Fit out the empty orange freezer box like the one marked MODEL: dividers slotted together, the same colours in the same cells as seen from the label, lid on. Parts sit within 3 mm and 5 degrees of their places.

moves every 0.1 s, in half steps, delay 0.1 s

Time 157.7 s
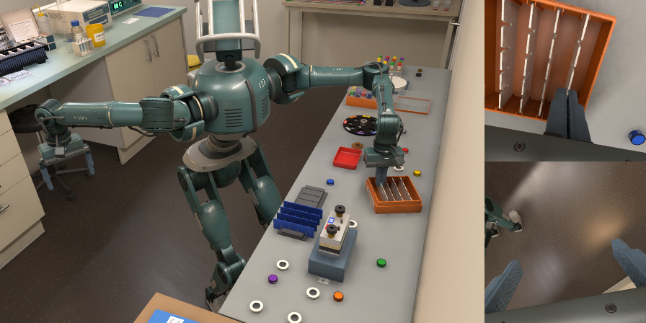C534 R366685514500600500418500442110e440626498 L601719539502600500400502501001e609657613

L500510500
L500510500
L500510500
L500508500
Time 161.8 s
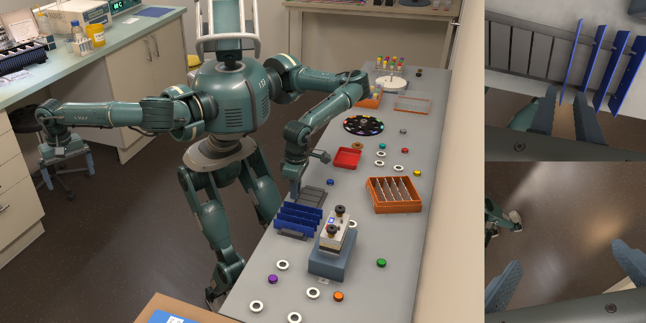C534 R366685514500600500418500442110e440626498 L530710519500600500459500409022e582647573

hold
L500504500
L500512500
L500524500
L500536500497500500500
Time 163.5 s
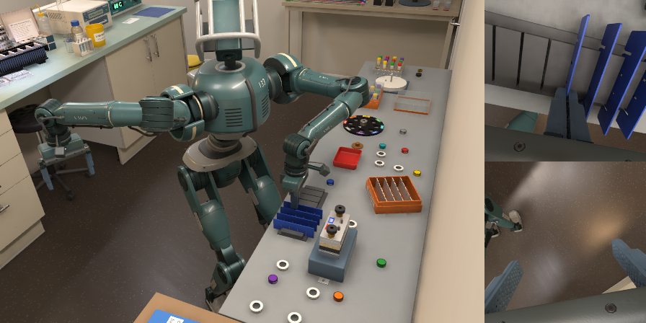C534 R366685514500600500418500442110e440626498 L530722519500600499459499409001e582652573

L500482500
L500464500
L500446500
L504432501
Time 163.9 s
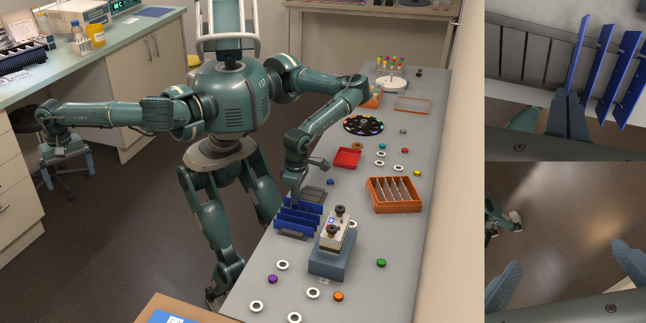C534 R366685514500600500418500442110e440626498 L530716519500600499459499409001e582650573

L510426504
L527436509500496500500e513462524
L547454514501492501500
L570474522501488501500
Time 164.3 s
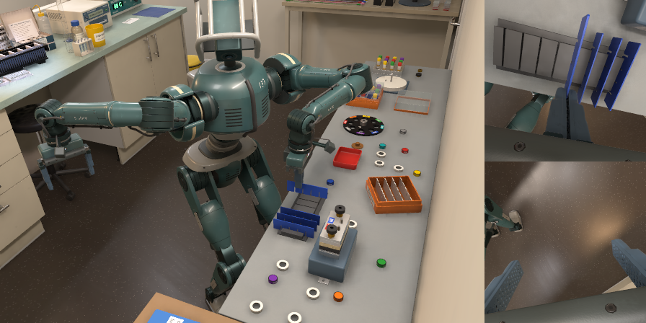C534 R366685514500600500418500442110e440626498 L535701520500600499460499408001e584643576

L589490526501486499500
L599498530501484499500
L600500531500484500500
L601502532500484500500e543504565
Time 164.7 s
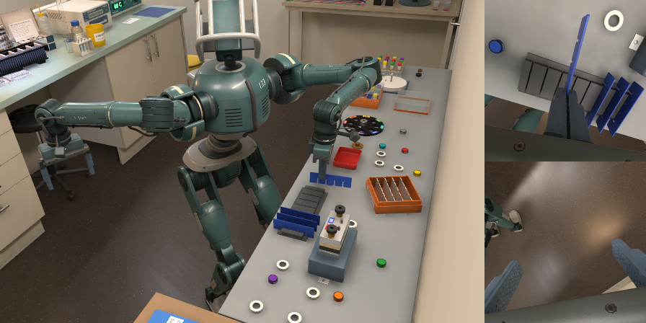C534 R366685514500600500418500442110e440626498 L554699526500600499471499404001e594642588

L601502532501484499500e537502565
L600500531501484499500e532506560
L600500531500484500500e529508560
L601500529500484500500
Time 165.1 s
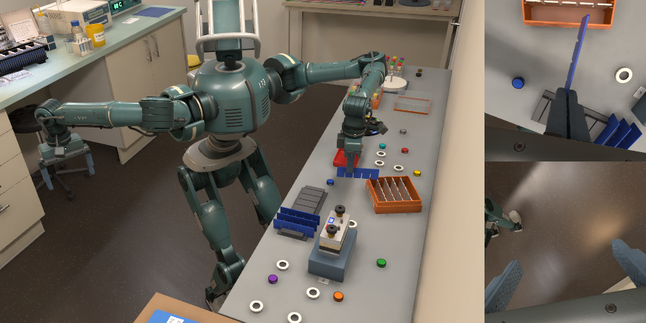C534 R366685514500600500418500442110e440626498 L576699533500600500483500401001e603644602

L600500531501484499500
L591508528501484499500
L579518524500486500500
L560530518500490500500
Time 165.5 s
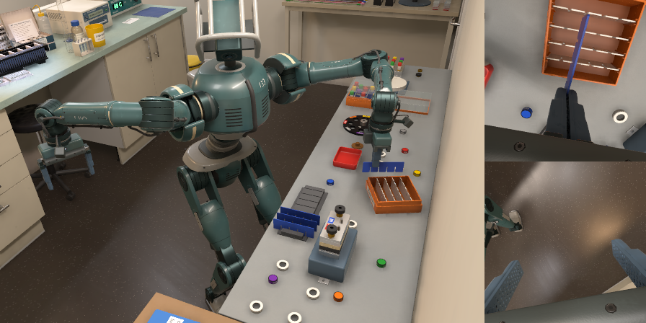C534 R366685514500600500418500442110e440626498 L597700540500600500495500400001e607646614

L537538510
L516536504501498499500e502506504
L504526501
L500512500
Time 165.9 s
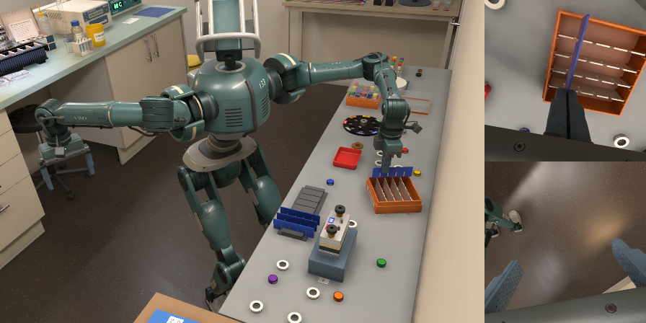C534 R366685514500600500418500442110e440626498 L604708542500600500498500400001e609650617

hold
hold
hold
L500504500
L500508500497498500500
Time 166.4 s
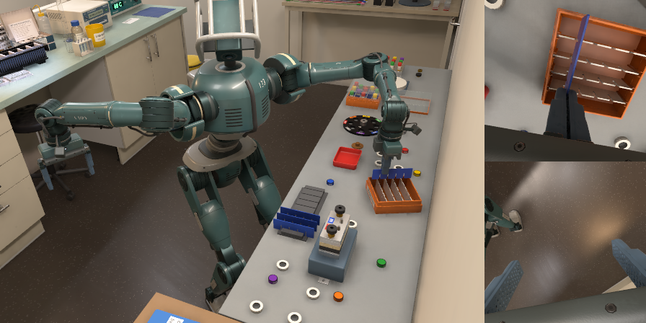C534 R366685514500600500418500442110e440626498 L604709542500600500498500400001e609650617

L500512500
L499512501
L497512500
L499512499
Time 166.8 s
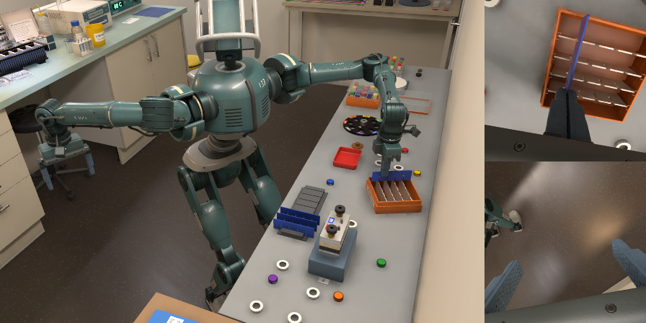C534 R366685514500600500418500442110e440626498 L604711542500600499499499400001e609651618

L500510500
L500510500
L500510500
L500510500
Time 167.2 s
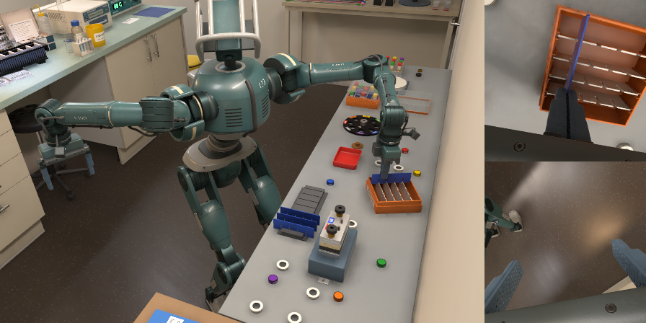C534 R366685514500600500418500442110e440626498 L604714542500600499499499400001e609652617

L500510500
L500512500
L500512500
L500510500
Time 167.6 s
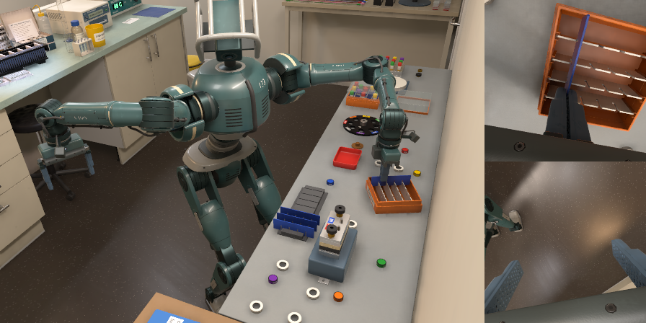C534 R366685514500600500418500442110e440626498 L604716542500600499499499400001e609653617

L500510500
L500510500
L500510500
L500510500
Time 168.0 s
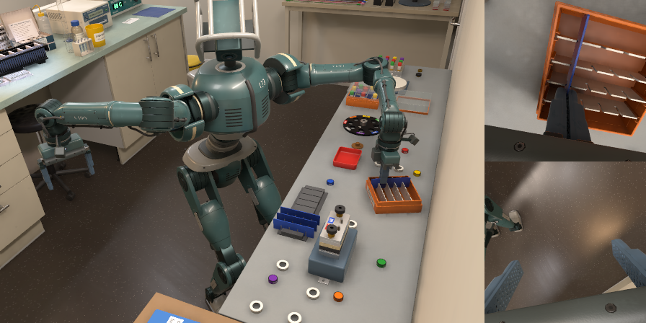C534 R366685514500600500418500442110e440626498 L604718542500600499499499400001e609654617

L500510500
L501512499
L501512499
L500510500
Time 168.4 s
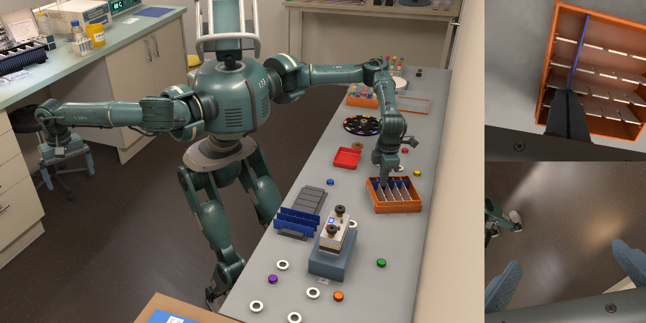C534 R366685514500600500418500442110e440626498 L604721542500600499499499400001e609655617

L500506500
hold
hold
L500502500500500500513
hold
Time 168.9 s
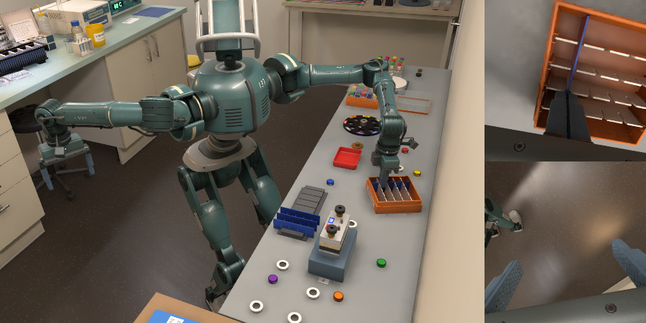C534 R366685514500600500418500442110e440626498 L604722542500600499499499400001e609656617

hold
hold
L500498500
L500490500
L500478500
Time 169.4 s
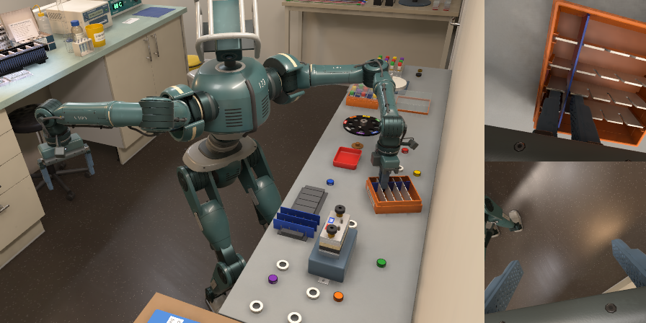C534 R366685514500600500418500442110e440626498 L604722542500600499499499400014e609656617

L500458500
L496444499
L487440496500502500500e496472496
L474442489500504500508e493468487
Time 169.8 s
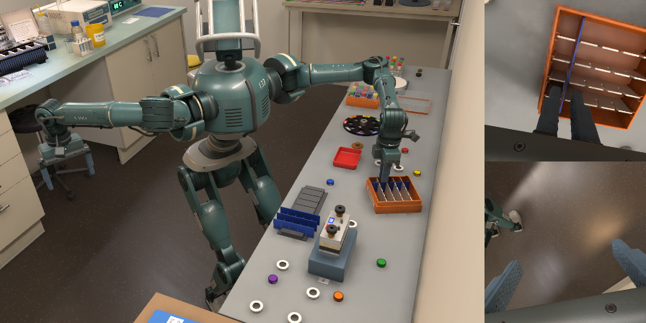C534 R366685514500600500418500442110e440626498 L604714542500600499499499400014e609653617

L454458482500508500500
L434476474501510501500
L417492469501512501500
L407498465500514500500
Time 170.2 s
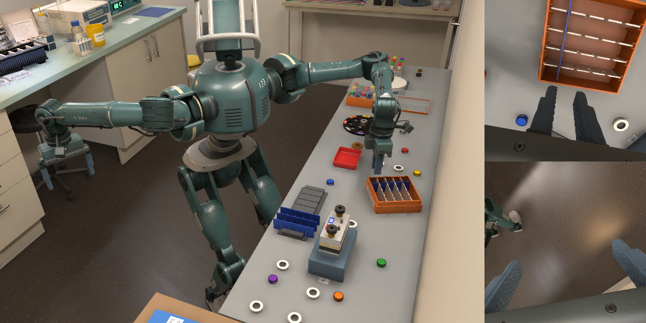C534 R366685514500600500418500442110e440626498 L594704538500600499494499400022e607648613

L405500463500516500500e476488441
L405500463500516500500
L405500463500514500500
L405500463500514500500
